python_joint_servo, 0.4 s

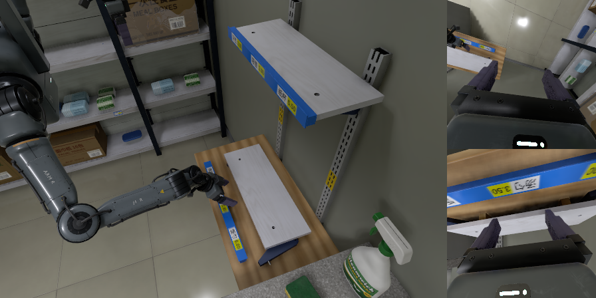R joints 4 49 -20 91 -26 -39 70, 541 -430 79, 61 -9 -79, 15 99 0, 94. L joints 165 6 -132 107 -36 63 -167, 391 33 584, 0 0 -100, 0 100 0, 94. Torso joints 478. Base. Camera 326 -985 954, 25 65 -72, 90 -44 -8
right.servo_j([0.070, 0.856, -0.352, 1.592, -0.453, -0.674, 1.222])
right.gripper.move(0.094)
left.servo_j([2.878, 0.113, -2.305, 1.861, -0.631, 1.103, -2.911])
left.gripper.move(0.094)
torso.move(0.478)
base.move(0.000, 0.000, 0.000)

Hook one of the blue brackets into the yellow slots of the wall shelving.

right.servo_j([0.095, 0.824, -0.382, 1.524, -0.412, -0.646, 1.174])
left.servo_j([2.879, 0.113, -2.306, 1.861, -0.631, 1.103, -2.912])
